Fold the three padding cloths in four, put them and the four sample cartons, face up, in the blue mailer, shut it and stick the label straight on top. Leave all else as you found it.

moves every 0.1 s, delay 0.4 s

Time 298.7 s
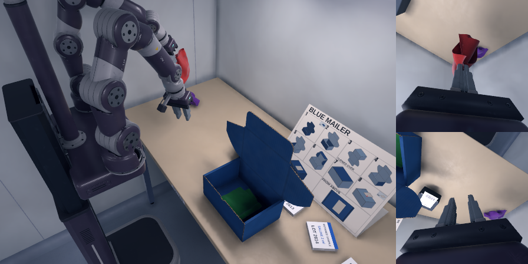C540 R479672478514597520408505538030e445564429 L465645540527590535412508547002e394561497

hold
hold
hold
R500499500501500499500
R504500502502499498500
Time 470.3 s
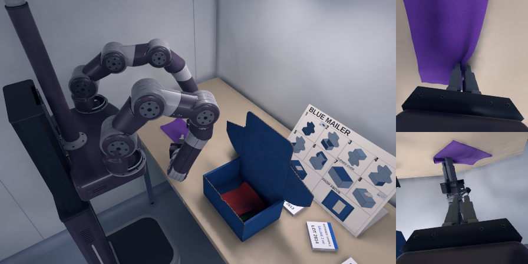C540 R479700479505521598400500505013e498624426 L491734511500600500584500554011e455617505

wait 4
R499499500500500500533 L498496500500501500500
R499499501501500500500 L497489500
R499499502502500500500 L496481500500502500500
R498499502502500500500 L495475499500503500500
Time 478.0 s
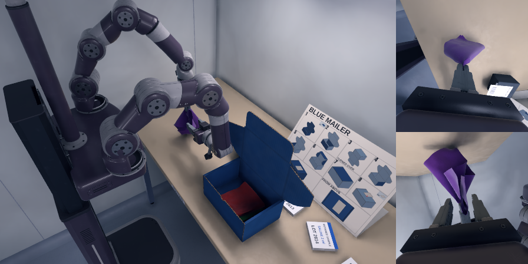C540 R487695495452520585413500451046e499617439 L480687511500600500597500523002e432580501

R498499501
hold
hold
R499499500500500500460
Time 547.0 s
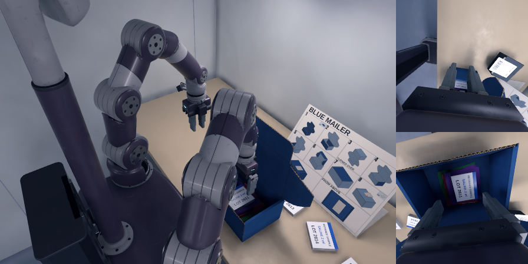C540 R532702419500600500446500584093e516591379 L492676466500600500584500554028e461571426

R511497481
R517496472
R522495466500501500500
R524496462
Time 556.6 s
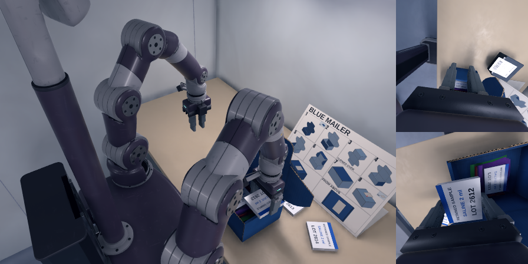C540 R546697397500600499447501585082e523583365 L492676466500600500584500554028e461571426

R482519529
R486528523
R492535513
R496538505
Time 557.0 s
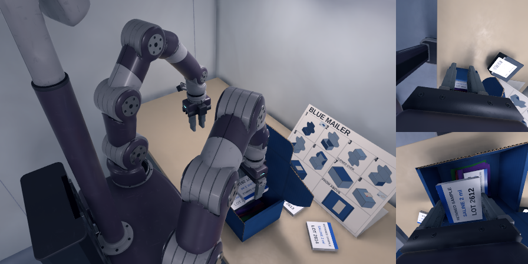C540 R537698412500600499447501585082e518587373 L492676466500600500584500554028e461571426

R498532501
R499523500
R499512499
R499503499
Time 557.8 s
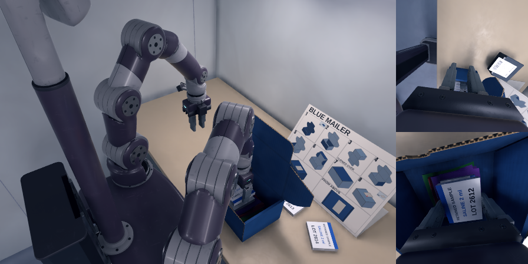C540 R531721423500600500446500584082e517606387 L492676466500600500584500554028e461571426

hold
R501499498
hold
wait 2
R500500499
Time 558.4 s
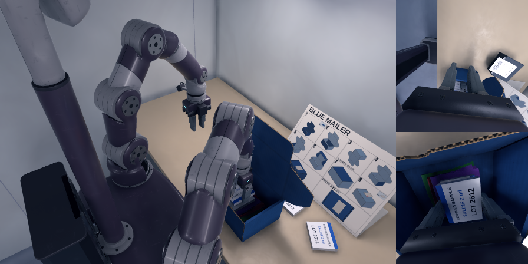C540 R530721424500600500446500584082e517606387 L492676466500600500584500554028e461571426

R499502499
R499503499
R500503498
R500503498
R499504499
R499503499
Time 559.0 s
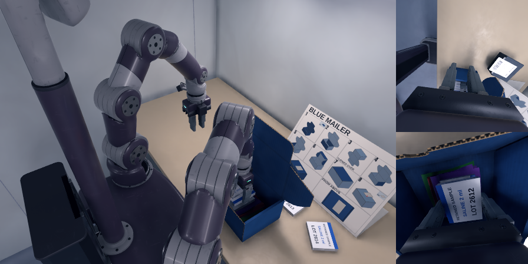C540 R531721423500600500446500584082e517606387 L492676466500600500584500554028e461571426

R500503499
R500503499
R500503499
R499503498
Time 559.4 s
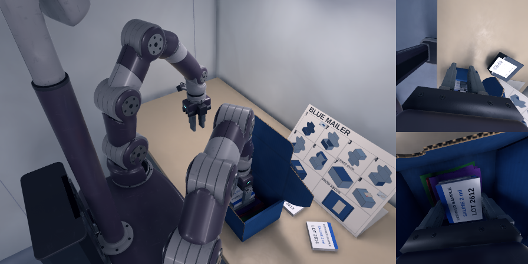C540 R531723423500600500446500584082e517608388 L492676466500600500584500554028e461571426

R499503498
R500503499
R500503499
R500502498
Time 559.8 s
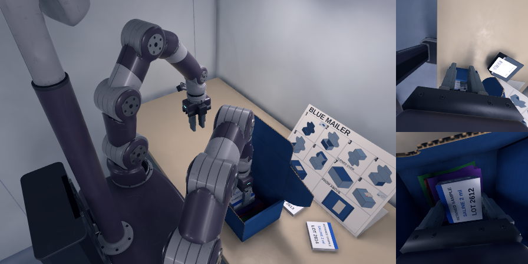C540 R531725423500600500446500584082e518609388 L492676466500600500584500554028e461571426

R500499499
hold
hold
hold
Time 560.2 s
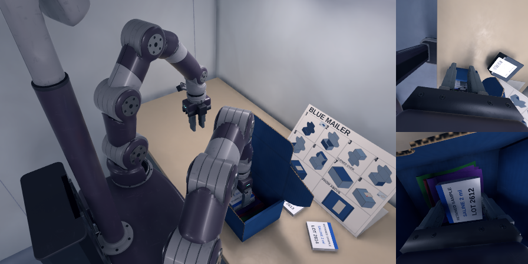C540 R530727423500600500446500584082e518611389 L492676466500600500584500554028e461571426

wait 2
R499499498500500500511
hold
R500500499
hold
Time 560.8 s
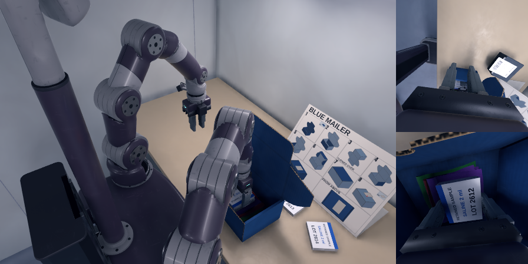C540 R531727423500600500446500584082e518611389 L492676466500600500584500554028e461571426

hold
hold
hold
R499490499
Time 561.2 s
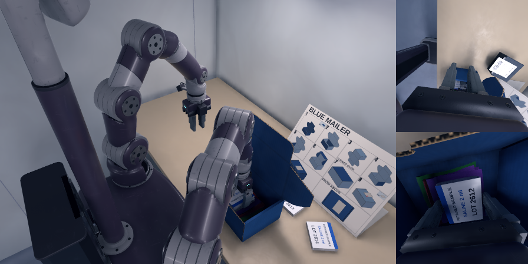C540 R530727423500600500446500584093e518611389 L492676466500600500584500554028e461571426

R500480498
R500469498
R501462496501501500500
R503460492
R507462486
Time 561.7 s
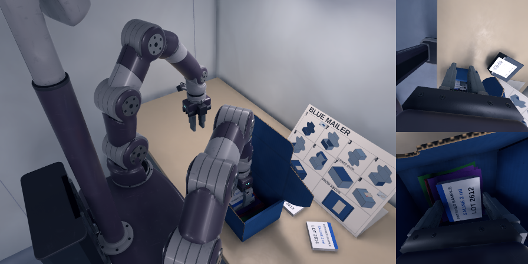C540 R530724423500600500446500584093e517609388 L492676466500600500584500554028e461571426

R512470478499499500500
R517480472499498500500
R521488467499498500500
R522493464499498500500
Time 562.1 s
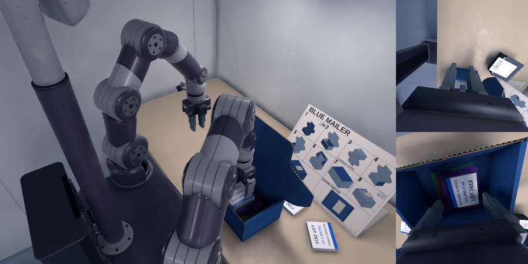C540 R531708421500600501447499585093e516597382 L492676466500600500584500554028e461571426

R522496464
R523498464499498500500
R523499464
R523499464499497499500
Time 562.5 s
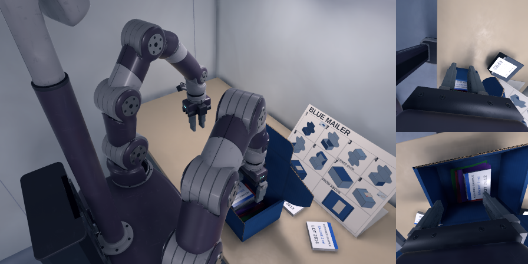C540 R538700410500600501445499583093e519588372 L492676466500600500584500554028e461571426

R524500464500495499500
R525501465500494500500
R526501466499494500500
R527502467499494499500
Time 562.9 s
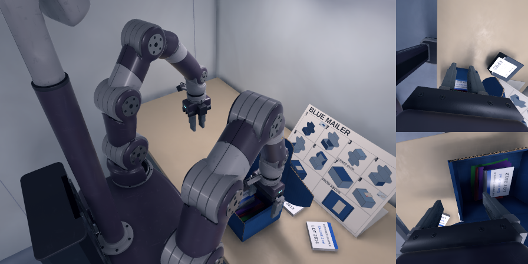C540 R549699393500600501442499582093e525584364 L492676466500600500584500554028e461571426

R528504468499494499500
R528505469499494499500
R529505472499492499500
R529506476499490500500
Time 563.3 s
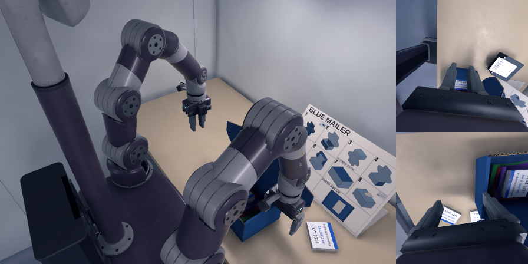C540 R560700378500600501435499576093e531583355 L492676466500600500584500554028e461571426

R529508483500487500500
R529510489500485499500
R530512494500484499500
R531514498500483499500
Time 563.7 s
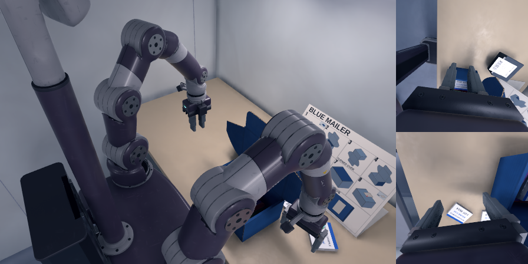C540 R572702365500600501427499568093e539585348 L492675466500600500584500554028e461571426

R531516502500483499500
R531517504500484499500
R528517507500484499500
R524517511500484498500
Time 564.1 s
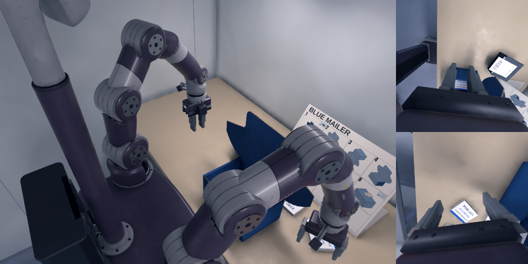C540 R583706361499600501415499552093e548591345 L492675466500600500584500554028e461571426

R516519520500487498500
R509520530500490499500
R501519535500492499500
R496517536500493499500
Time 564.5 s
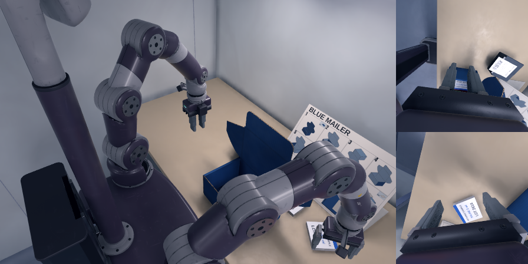C540 R598714363499600501404499526093e556602347 L492675466500600500584500554028e461571426

R495513530501495499500
R495509521501497499500
R497504511501498500500
hold
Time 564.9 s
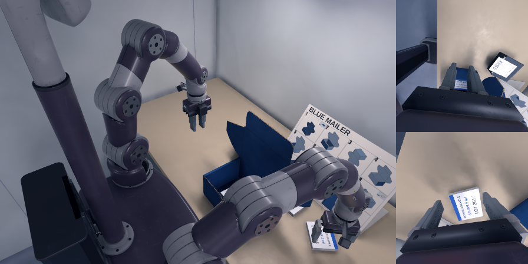C540 R602723377500600500401500512093e559614354 L492675466500600500584500554028e461571426

R499500499
hold
hold
hold
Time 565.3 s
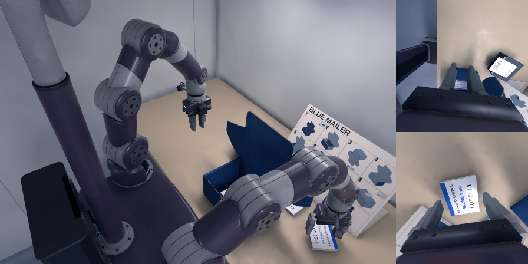C540 R601726385500600500400500507093e558619360 L492676466500600500584500554028e461571426

R499499500
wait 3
R499500499
R499502500
R500503501499499500500
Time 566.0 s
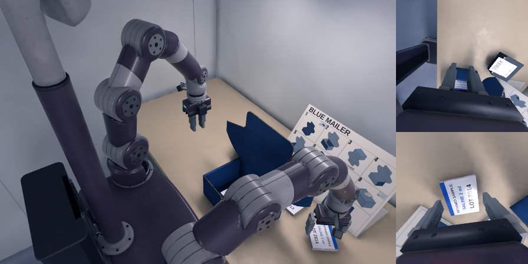C540 R601726385500600501400500507093e558619360 L492676466500600500584500554028e461571426

R500504501
R500505500
R500505500500499499500
R500504500
R499504499
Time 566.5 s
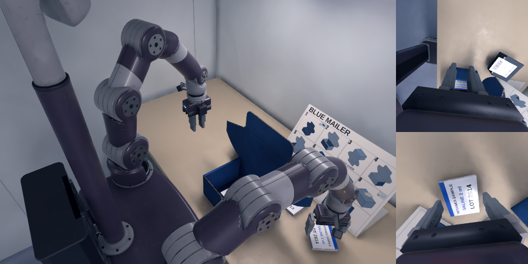C540 R601727385500600500400500506093e559620360 L492675466500600500584500554028e461571426

R499505499
R499505499
R499504499
R499504500
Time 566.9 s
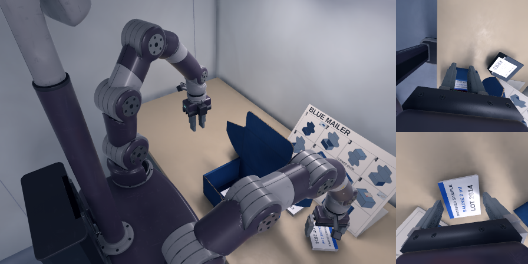C540 R601730385500600500400500505093e559623361 L492675466500600500584500554028e461571426

R500504500
R500503499
hold
hold
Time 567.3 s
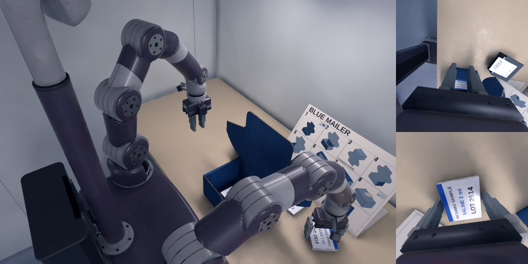C540 R601732385500600499400500505093e559624361 L492676466500600500584500554028e461571426

hold
R499499500500500500497
hold
R499499499500500500497
hold
